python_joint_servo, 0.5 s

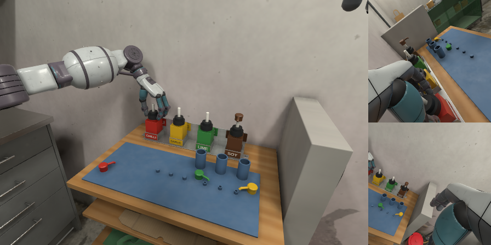R joints 130 70 -52 122 -88 108 -130, 521 -331 509, 0 0 -100, 100 0 0, 119, tips 21 -14 152, 30 130 154, 6 130 155. L joints 105 30 -68 52 107 -83 -70, 904 204 118, 0 1 -100, -3 100 1, 45, tips 21 -23 153, 30 -89 154, 5 -88 155. Torso joints 451. Camera 255 -270 472, 80 40 -44, 46 -89 2
right.servo_j([2.278, 1.215, -0.911, 2.128, -1.534, 1.885, -2.268])
right.gripper.move(0.119)
right.move_thumb(0.021, -0.014, 0.152)
right.move_index(0.030, 0.130, 0.154)
right.move_middle(0.006, 0.130, 0.155)
left.servo_j([1.832, 0.531, -1.190, 0.901, 1.860, -1.453, -1.219])
left.gripper.move(0.045)
left.move_thumb(0.021, -0.023, 0.153)
left.move_index(0.030, -0.089, 0.154)
left.move_middle(0.005, -0.088, 0.155)
torso.move(0.451)

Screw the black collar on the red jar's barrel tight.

right.servo_j([2.275, 1.218, -0.912, 2.127, -1.535, 1.883, -2.270])
left.servo_j([1.809, 0.696, -1.255, 1.247, 1.622, -1.094, -0.463])
left.gripper.move(0.058)
left.move_thumb(0.021, -0.019, 0.153)
left.move_index(0.030, -0.096, 0.154)
left.move_middle(0.006, -0.097, 0.155)
